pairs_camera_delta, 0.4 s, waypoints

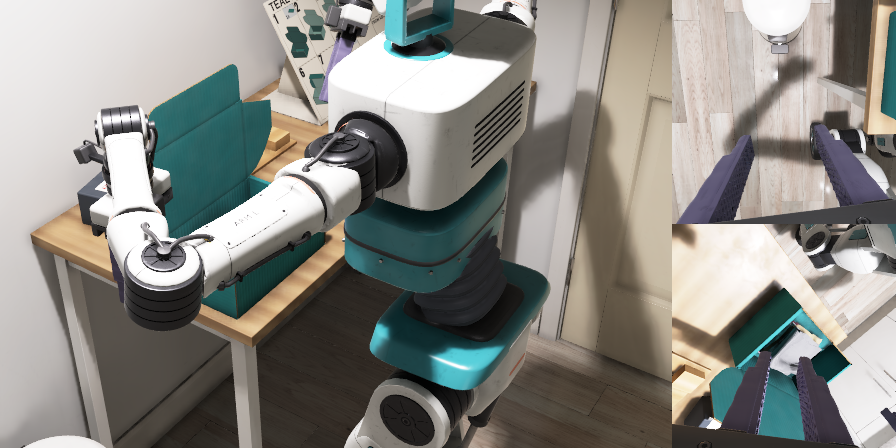R -14 -237 1825, -29 95 12, 16 17 -97, 28. L -287 87 1469, 0 82 57, 45 -51 74, 64. Base. Camera 1106, 0 -82 -57

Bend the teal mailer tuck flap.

R: position x=-4 y=-14 z=+0 rotation rx=-11.3 ry=+11.9 rz=+4.3 | L: position x=+0 y=+0 z=+0 rotation rx=-0.2 ry=+0.0 rz=+0.0 | base forward=+0 left=+0 turn_left=+0.0
